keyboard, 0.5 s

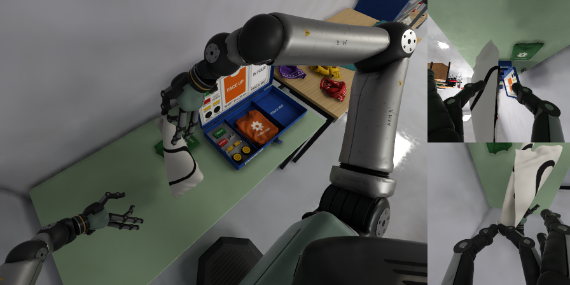R -116 414 342, -61 79 2, 51 41 -75, 0, tips 0 -9 145, 23 78 145, 0 3 148, -23 77 145. L -319 763 192, 53 61 59, -69 -9 72, 45, tips 0 32 145, 23 -102 129, 0 -31 147, -23 -103 129. Base. Camera 1053, 2 85 52, 100 -3 0

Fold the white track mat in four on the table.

-
